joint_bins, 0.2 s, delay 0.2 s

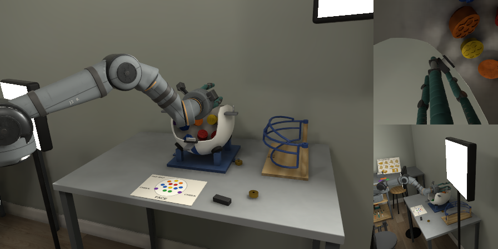R joints 40 -7 67 71 121 65 -81, 863 -353 223, 100 0 0, 0 0 -100, 56. Torso joints 671. Base. Camera -196 -695 437, 88 38 -29, 38 -92 -7

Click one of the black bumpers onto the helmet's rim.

128 128 129 129 128 129 126 103 128 128 128 128
